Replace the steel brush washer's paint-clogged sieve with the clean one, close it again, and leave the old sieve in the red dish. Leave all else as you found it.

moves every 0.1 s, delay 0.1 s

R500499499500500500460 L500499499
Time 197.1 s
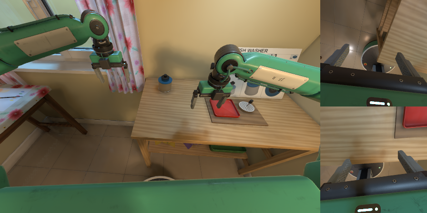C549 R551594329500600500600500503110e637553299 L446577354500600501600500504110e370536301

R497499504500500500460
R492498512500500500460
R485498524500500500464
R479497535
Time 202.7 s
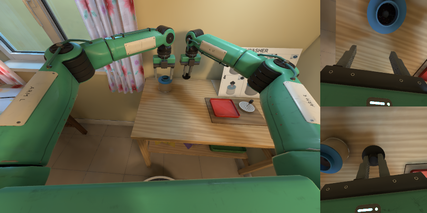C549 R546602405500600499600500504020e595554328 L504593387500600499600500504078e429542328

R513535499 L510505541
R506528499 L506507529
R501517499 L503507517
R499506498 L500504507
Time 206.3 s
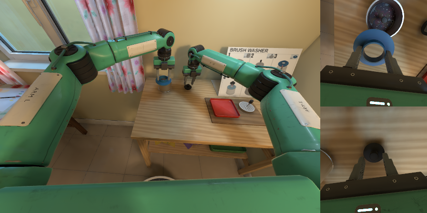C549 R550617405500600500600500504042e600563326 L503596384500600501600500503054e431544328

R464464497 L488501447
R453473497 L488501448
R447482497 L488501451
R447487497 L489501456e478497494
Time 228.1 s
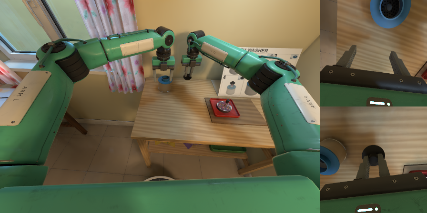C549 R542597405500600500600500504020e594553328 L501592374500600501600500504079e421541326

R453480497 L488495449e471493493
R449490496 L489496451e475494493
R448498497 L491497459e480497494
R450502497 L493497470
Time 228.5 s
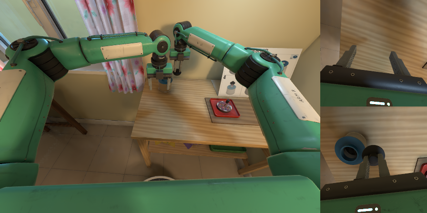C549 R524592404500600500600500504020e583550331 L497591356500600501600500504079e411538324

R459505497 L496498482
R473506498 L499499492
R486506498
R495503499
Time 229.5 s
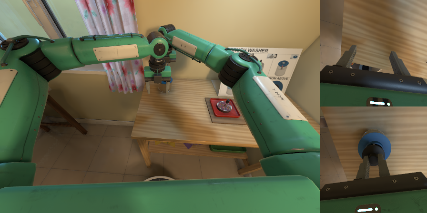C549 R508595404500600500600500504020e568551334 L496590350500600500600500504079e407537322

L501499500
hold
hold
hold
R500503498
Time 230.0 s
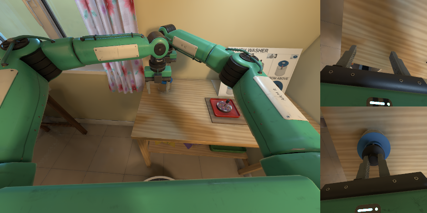C549 R509595404500600500600500504020e568551334 L496590350500600500600500504079e407537323

R501507498
R501509499
R501509499
R500508499
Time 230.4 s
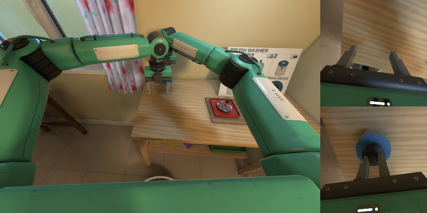C549 R509598404500600500600500504020e569553334 L496590350500600500600500504079e407537323

R500506499501500500522
R500503498
hold
hold
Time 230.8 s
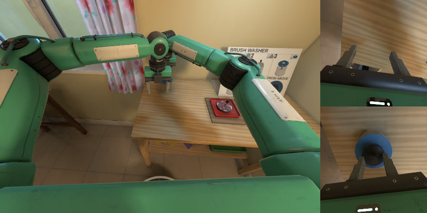C549 R509601404500600501600500504042e570554334 L496590350500600500600500504079e407537323

R500498499
R500490499
R501479499
R507467499
R516460499500500500538
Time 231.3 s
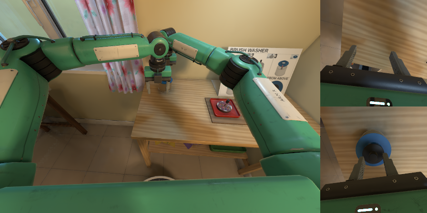C549 R509595404500600500600500504042e570550333 L496590350500600500600500504079e407537322

R530464500
R541473501
R546481501
R544487500
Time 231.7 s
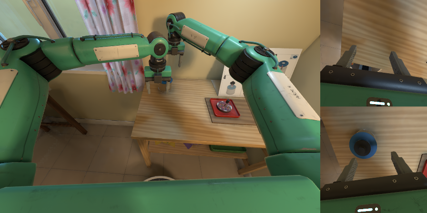C549 R520583404500600501600500504080e577545332 L496590350500600500600500504079e408537323

R534491500
R523494500
R511496499
R503498499
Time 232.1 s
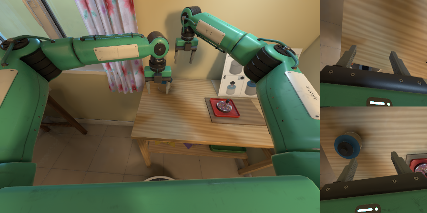C549 R535579405500600500600500504080e587544330 L496590350500600500600500504079e407537323

hold
hold
hold
hold
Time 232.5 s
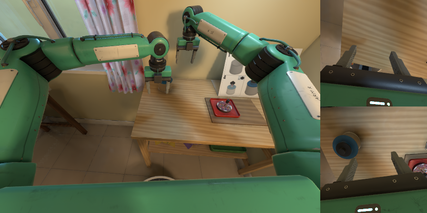C549 R536579405500600500600500504080e587544329 L496590350500600500600500504079e407537323

hold
hold
hold
hold
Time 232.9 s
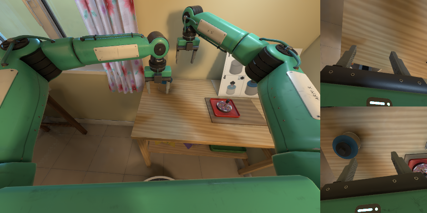C549 R536579405500600500600500504080e587544330 L496590350500600500600500504079e407537323

hold
hold
hold
hold
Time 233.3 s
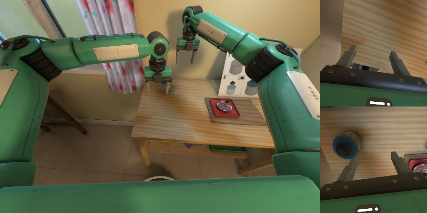C549 R536579405500600500600500504080e587544330 L496590350500600500600500504079e407537323

done
